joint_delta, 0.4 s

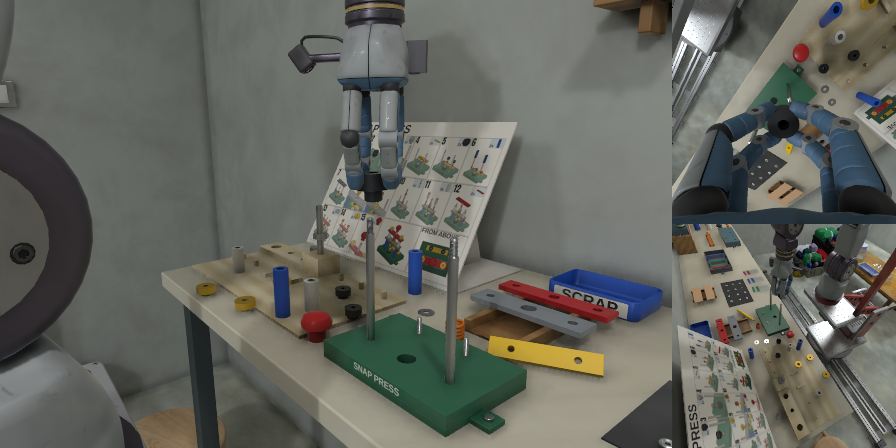R joints -11 1 125 0 54 -31, 662 73 1040, 0 0 -100, 75 67 0, 13, tips 19 -15 146, 18 14 146, -18 9 145, -18 -11 145. Torso joints 374. Camera 325 -316 1104, 57 79 -22, 81 -59 -2

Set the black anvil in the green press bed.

R570541548494412433487t499516493i500476489m500481491r500520490
